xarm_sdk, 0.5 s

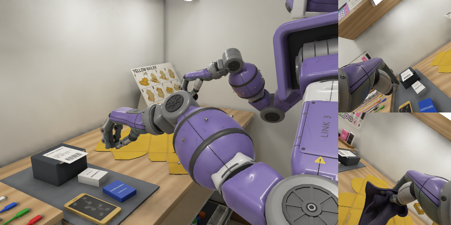R 521 -131 980, 34 5 -94, 93 13 34, 0, tips 16 42 125, 21 58 126, 4 56 125, -13 49 121. L 500 299 955, 53 0 -85, -85 0 -53, 0, tips 15 -41 123, 21 -51 125, 4 -49 125, -12 -51 122. Base. Camera 84 763 1214, 48 -83 -28, -87 -50 0
right.set_servo_cartesian([520.9, -131.3, 980.1, 160.2, -0.1, 98.2])
right.set_gripper_position(4)
right.move_thumb(16.2, 41.9, 124.7)
right.move_index(20.7, 58.4, 126.3)
right.move_middle(3.6, 56.4, 125.4)
right.move_ring(-12.8, 49.1, 121.3)
left.set_servo_cartesian([499.6, 298.6, 955.5, -148.1, 0.0, -89.9])
left.set_gripper_position(0)
left.move_thumb(14.7, -41.0, 123.4)
left.move_index(21.1, -51.0, 125.3)
left.move_middle(4.4, -49.4, 125.1)
left.move_ring(-12.3, -50.9, 121.8)
base.move(0.0, 0.0, 0.0)

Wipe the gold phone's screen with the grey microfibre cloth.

right.set_servo_cartesian([520.7, -129.6, 980.4, 160.2, 0.0, 98.2])
right.set_gripper_position(0)
right.move_thumb(20.9, 82.6, 100.6)
right.move_index(19.4, 32.5, 113.5)
right.move_middle(4.8, 42.8, 118.5)
right.move_ring(-12.8, 49.6, 121.2)
left.set_servo_cartesian([499.7, 299.7, 954.8, -148.0, -0.1, -89.9])
left.move_thumb(15.3, -44.9, 122.5)
left.move_index(20.8, -48.1, 124.4)
left.move_middle(4.4, -49.4, 124.5)
left.move_ring(-12.3, -51.6, 121.7)
base.move(16.8, 72.5, -0.1)
